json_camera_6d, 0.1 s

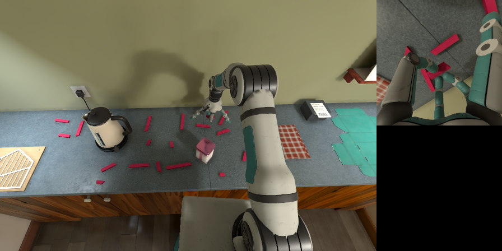R 131 -54 1059, -4 58 81, 10 -81 58, 17, tips 0 -17 133, 107 -34 134, 10 13 132, -9 13 133, -107 -34 134. Base. Camera 905, 0 -59 -81
{"arm": {"position": [0.131, -0.054, 1.059], "rotation": [-0.995, -0.101, 0.027, 0.098, -0.807, 0.582], "gripper": 0.017, "thumb": [0.000, -0.017, 0.133], "index": [0.107, -0.034, 0.134], "middle": [0.010, 0.013, 0.132], "ring": [-0.009, 0.013, 0.133], "little": [-0.107, -0.034, 0.134]}, "base": [0.000, 0.000, 0.000]}

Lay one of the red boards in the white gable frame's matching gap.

{"arm": {"position": [0.069, -0.041, 1.048], "rotation": [-0.968, -0.225, 0.112, 0.248, -0.784, 0.569], "gripper": 0.015, "thumb": [0.000, -0.016, 0.132], "index": [0.107, -0.034, 0.134], "middle": [0.009, 0.013, 0.132], "ring": [-0.010, 0.012, 0.133], "little": [-0.107, -0.034, 0.134]}, "base": [0.000, 0.000, 0.000]}
